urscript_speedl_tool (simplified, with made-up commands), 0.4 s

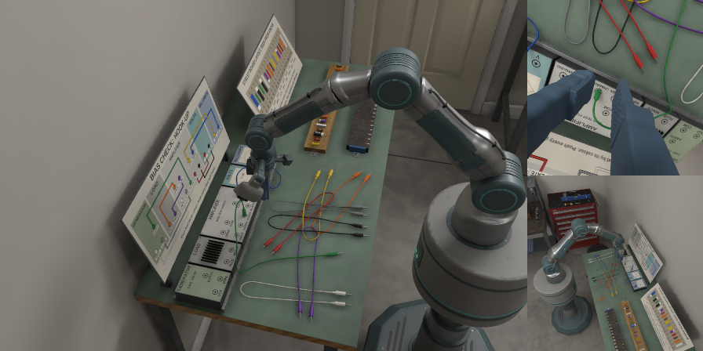R -57 1150 993, -2 100 0, -8 0 -100, 24. Base. Camera 1328, -4 73 68, 100 5 0

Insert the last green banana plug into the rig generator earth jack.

speedl(in_tool([0.152, 0.073, 0.041, -0.04, 0.65, -0.18]), a=5)
rq_move(187)
set_base([0.000, 0.000, 0.000])
